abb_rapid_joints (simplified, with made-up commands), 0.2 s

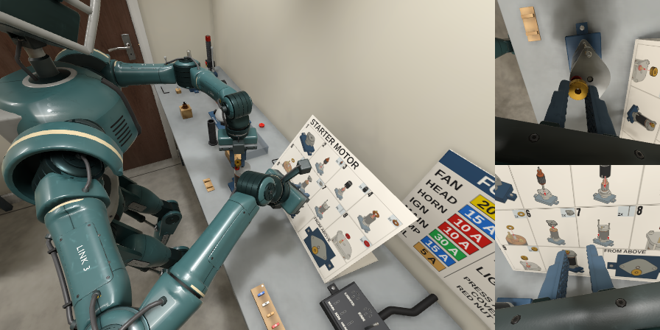R joints 48 76 -46 116 -118 50 29, 533 -331 198, 75 19 -64, 24 -97 -1, 24. L joints 89 -10 -84 70 -93 96 154, 425 -135 166, 1 1 -100, 96 -28 0, 21. Torso joints 411. Base. Camera 252 -613 673, 28 64 -71, 93 -37 3
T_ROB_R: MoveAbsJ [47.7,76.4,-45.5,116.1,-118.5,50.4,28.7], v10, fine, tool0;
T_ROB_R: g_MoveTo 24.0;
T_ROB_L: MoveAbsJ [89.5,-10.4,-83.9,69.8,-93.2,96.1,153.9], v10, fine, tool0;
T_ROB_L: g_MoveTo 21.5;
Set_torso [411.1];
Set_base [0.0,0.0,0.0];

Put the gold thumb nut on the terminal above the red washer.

T_ROB_L: MoveAbsJ [89.3,-10.3,-84.1,70.1,-93.3,95.9,154.2], v20, fine, tool0;
T_ROB_L: g_MoveTo 15.7;
Set_base [-0.1,-0.2,0.0];
